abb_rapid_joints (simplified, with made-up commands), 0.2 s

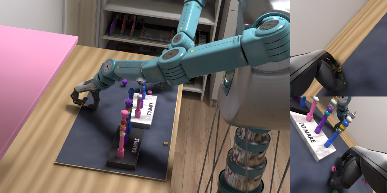R joints 78 51 -124 119 3 -50 96, 401 -192 31, 4 1 -100, 95 30 4, 17, tips 17 25 106, 17 69 107, 7 44 74. L joints 65 -8 -87 30 35 -37 53, 622 -12 7, 3 -1 -100, -98 17 -3, 14, tips 18 -27 107, 17 -68 108, 6 -44 74. Torso joints 347. Base. Camera 305 1497 939, 6 -87 -49, -99 -12 10
T_ROB_R: MoveAbsJ [78.3,50.7,-124.2,118.8,3.4,-50.3,96.0], v10, fine, tool0;
T_ROB_R: g_MoveTo 16.8;
T_ROB_R: Set_thumb [16.7,24.7,106.3];
T_ROB_R: Set_index [17.2,69.1,107.3];
T_ROB_R: Set_middle [6.7,43.7,74.1];
T_ROB_L: MoveAbsJ [64.6,-7.8,-87.4,30.0,35.0,-37.3,52.7], v10, fine, tool0;
T_ROB_L: g_MoveTo 14.2;
T_ROB_L: Set_thumb [17.7,-26.5,106.7];
T_ROB_L: Set_index [17.4,-67.7,107.8];
T_ROB_L: Set_middle [6.1,-43.8,74.2];
Set_torso [346.6];
Set_base [0.0,0.0,0.0];

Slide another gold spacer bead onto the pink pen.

T_ROB_R: MoveAbsJ [78.3,50.6,-124.2,118.6,3.6,-50.1,96.0], v10, fine, tool0;
T_ROB_R: Set_thumb [16.8,24.1,106.2];
T_ROB_R: Set_index [17.2,69.2,107.3];
T_ROB_R: Set_middle [6.7,43.7,74.2];
T_ROB_L: MoveAbsJ [64.1,-10.5,-86.8,24.2,36.4,-34.5,49.9], v150, fine, tool0;
T_ROB_L: g_MoveTo 14.1;
T_ROB_L: Set_thumb [17.7,-26.6,106.7];
T_ROB_L: Set_index [17.4,-67.6,107.8];
T_ROB_L: Set_middle [6.1,-43.5,73.6];
Set_base [-0.1,0.1,0.0];
